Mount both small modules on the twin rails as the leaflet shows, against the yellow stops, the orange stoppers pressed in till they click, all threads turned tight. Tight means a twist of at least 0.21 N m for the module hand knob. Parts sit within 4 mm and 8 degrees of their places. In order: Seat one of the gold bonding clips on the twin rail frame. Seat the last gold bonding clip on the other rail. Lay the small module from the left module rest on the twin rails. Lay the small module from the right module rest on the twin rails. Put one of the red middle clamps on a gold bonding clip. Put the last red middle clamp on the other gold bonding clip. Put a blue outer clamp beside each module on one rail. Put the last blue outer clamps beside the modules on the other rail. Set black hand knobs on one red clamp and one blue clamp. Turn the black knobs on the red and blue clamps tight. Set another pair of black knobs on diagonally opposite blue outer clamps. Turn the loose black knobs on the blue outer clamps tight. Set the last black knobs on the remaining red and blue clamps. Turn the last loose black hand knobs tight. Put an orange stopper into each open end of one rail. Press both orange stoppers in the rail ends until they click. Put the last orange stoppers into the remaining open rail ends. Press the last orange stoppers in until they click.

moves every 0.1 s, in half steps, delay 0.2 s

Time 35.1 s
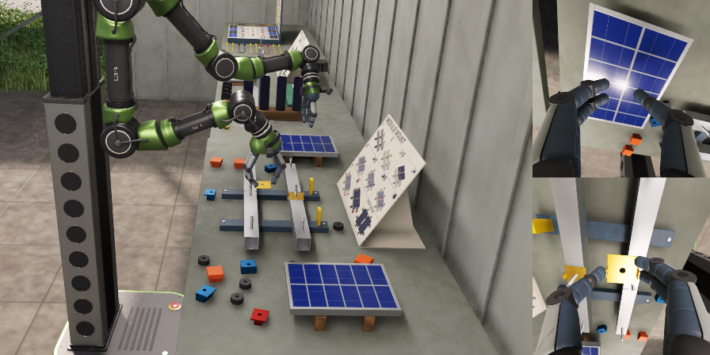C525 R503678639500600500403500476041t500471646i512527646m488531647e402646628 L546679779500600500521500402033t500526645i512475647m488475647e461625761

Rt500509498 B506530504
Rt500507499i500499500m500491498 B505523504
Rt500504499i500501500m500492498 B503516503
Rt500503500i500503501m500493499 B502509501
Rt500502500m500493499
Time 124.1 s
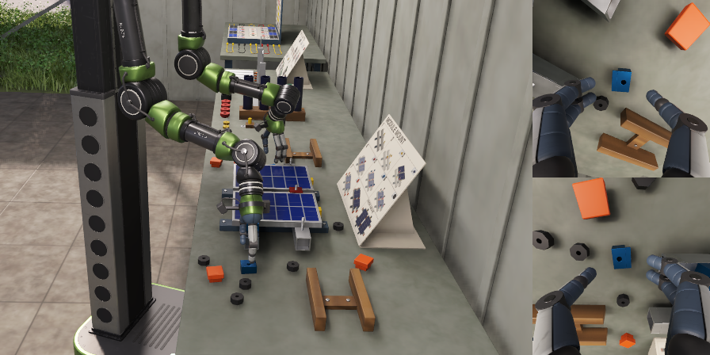C525 R494697571500600500485500599070t500456645i512543646m488543647e418618627 L511697734500600500449500586071t500544645i512457646m488457646e440618739

hold
hold
L497498501499484486500
L495498501495464474500
L495500501490430466500
L493500503484400469500
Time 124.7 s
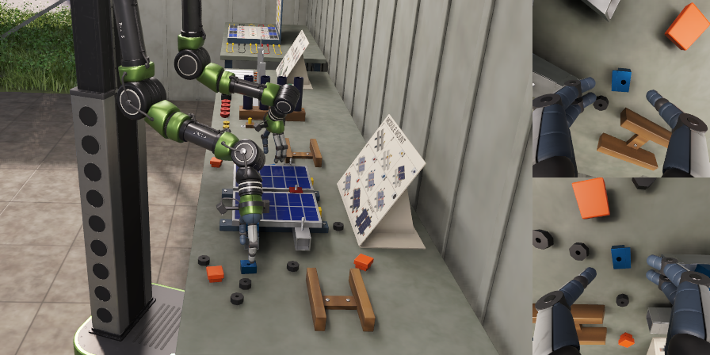C525 R494697571500600500485500599070t500456645i512543646m488543647e418618628 L511697734501600500448500585071t500544645i512457646m488457646e439618739

L496500502480378479500
L496498502476368490500
L499498502473364498500
L499498502470364503500
L499498502471364506500
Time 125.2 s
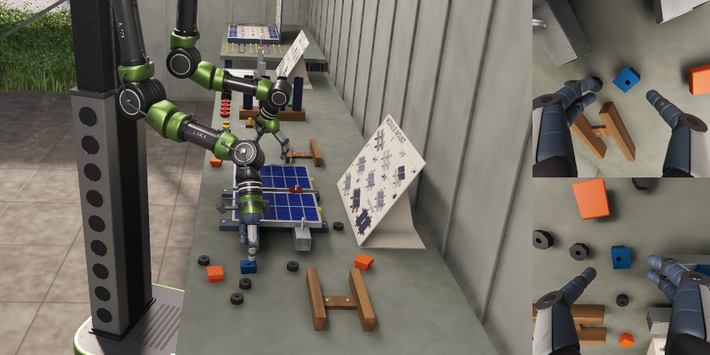C525 R494697571500600500485500599070t500456645i512543646m488543647e418618628 L511697734521598499407521531071t500544645i512457646m488457646e433618739

L499498502473364510500
L499498502475362515500
L499500502477362519500
L498500499483362520500
L498500499488364521500
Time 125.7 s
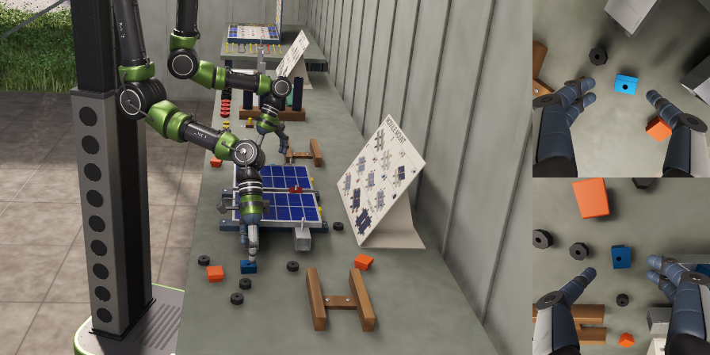C525 R494697571500600500485500599070t500456645i512543646m488543647e418618628 L511697734516599500432511427071t500544645i512457646m488457646e431618736

L498498499490364520500
L499498502492368516500
L496498500494388510500
L498498499497412505500
L498498499499448502500
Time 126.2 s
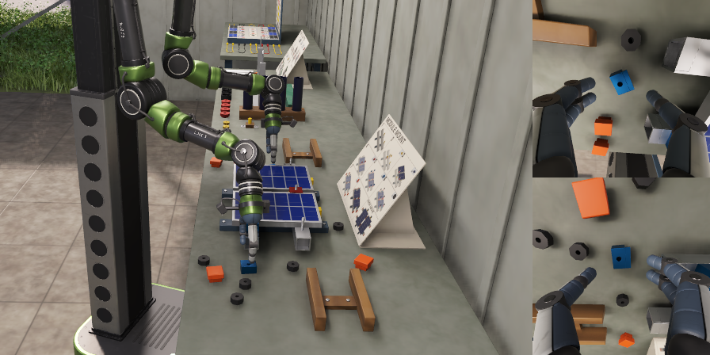C525 R494697571500600500485500599070t500456645i512543646m488543647e418618628 L511697734502600501514500401071t500544645i512457646m488457646e426617735

L498498499500474500500
hold
L497500501
hold
hold
